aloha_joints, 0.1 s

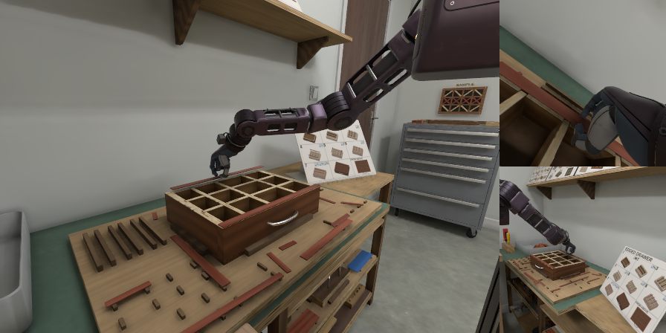R joints 45 16 -61 72 15 -64 68, 594 -45 107, 3 11 -99, 98 -21 0, 7, tips 14 24 91, 15 50 92, 5 38 52, -8 35 47, -18 35 43. Torso joints 792. Base. Camera 106 458 322, 57 -78 -25, -81 -59 0
[0.779, 0.287, -1.058, 1.254, 0.255, -1.110, 1.178, 0.09, 0.014, 0.024, 0.091, 0.015, 0.050, 0.092, 0.005, 0.038, 0.052, -0.008, 0.035, 0.047, -0.018, 0.035, 0.043, 0.792, 0.000, 0.000, 0.000]

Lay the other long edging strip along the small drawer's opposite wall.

[0.777, 0.285, -1.059, 1.248, 0.252, -1.104, 1.179, 0.00, 0.015, 0.030, 0.089, 0.016, 0.044, 0.089, 0.005, 0.038, 0.052, -0.008, 0.035, 0.047, -0.018, 0.035, 0.044, 0.792, 0.000, 0.000, 0.000]
